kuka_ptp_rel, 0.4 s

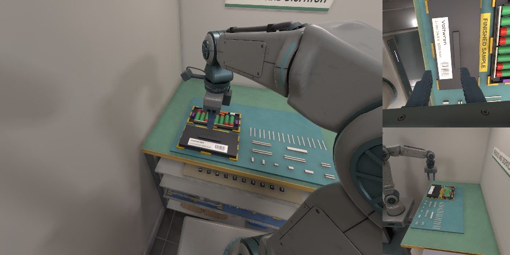R joints -20 -2 7 107 0 76 -59, 392 168 158, -1 0 -100, 100 -8 -1, 40. Torso joints 303. Base. Camera 3 165 516, 69 13 -72, 18 -98 0

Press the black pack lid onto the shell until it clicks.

END
